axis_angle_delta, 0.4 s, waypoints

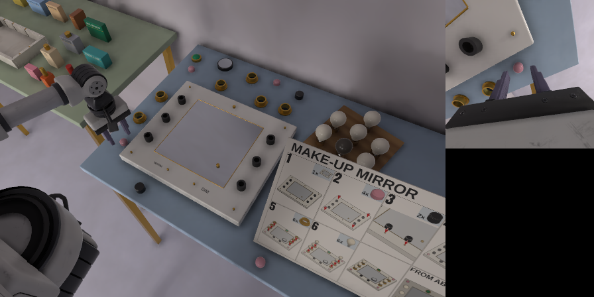R 570 305 44, -2 0 -100, -97 26 2, 44. Base. Camera 291 -287 787, 44 33 -83, 53 -85 -6

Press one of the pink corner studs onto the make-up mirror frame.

position: 0.2 0.0 -3.0
base: 0.0 0.0 0.0
